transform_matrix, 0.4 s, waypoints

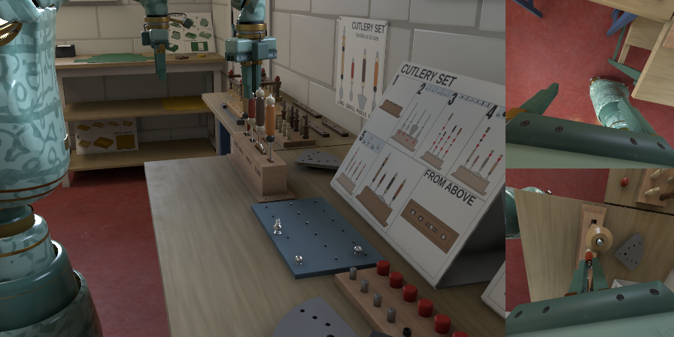R 569 -13 186, 0 0 -100, 93 37 0, 11. L 388 317 190, 0 0 -100, 0 -100 0, 110. Base. Camera 295 -1134 402, 22 92 -33, 97 -24 -1
right matrix: -0.372 0.928 0.003 0.569 0.928 0.372 -0.001 -0.013 -0.002 0.003 -1.000 0.186; gripper: 0.011
left matrix: 1.000 0.001 -0.001 0.388 0.001 -1.000 0.000 0.317 -0.001 0.000 -1.000 0.190; gripper: 0.110
base: 0.000 0.000 0.000

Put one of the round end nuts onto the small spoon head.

right matrix: -0.422 0.907 -0.004 0.568 0.907 0.422 0.005 -0.013 0.007 -0.001 -1.000 0.187; gripper: 0.023
left matrix: 1.000 0.001 0.000 0.387 0.001 -1.000 0.000 0.317 0.000 0.000 -1.000 0.190
